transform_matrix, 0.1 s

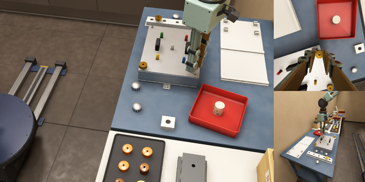R 980 -53 104, -1 0 -100, -44 -90 1, 26. Camera 916 -806 782, -10 66 -74, 99 17 1
matrix: 0.896 -0.443 -0.014 0.980 -0.443 -0.896 -0.003 -0.053 -0.012 0.009 -1.000 0.104; gripper: 0.026

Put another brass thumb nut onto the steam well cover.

matrix: 0.949 -0.314 0.003 0.988 -0.314 -0.950 -0.001 -0.047 0.003 0.000 -1.000 0.093; gripper: 0.000
